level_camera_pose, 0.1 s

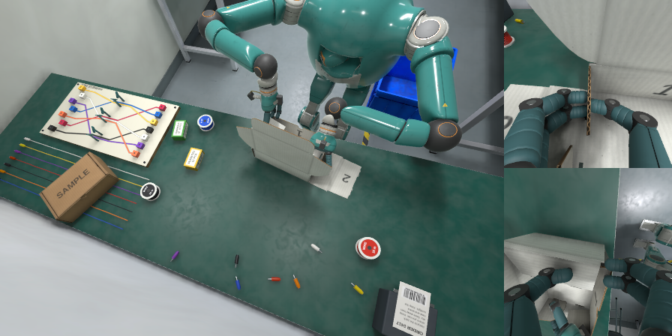R -8 757 504, 5 97 -23, 35 20 92, 39, tips 0 -28 127, 12 29 128, -12 27 126. L 125 797 311, -33 60 -73, -90 1 43, 0, tips 0 8 129, 12 -7 129, -12 -6 131. Base. Camera 824, -11 91 39, 99 12 0
R498689376505597477535520592039t500500500i500500500m500500500 L531699328467560427410501543000t500500500i500500500m500500500 B500500500

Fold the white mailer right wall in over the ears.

R500693374501592460541536584041t500500501i500498501m500501504 L531701328468564431410502544000t500484488i500513493m500515489
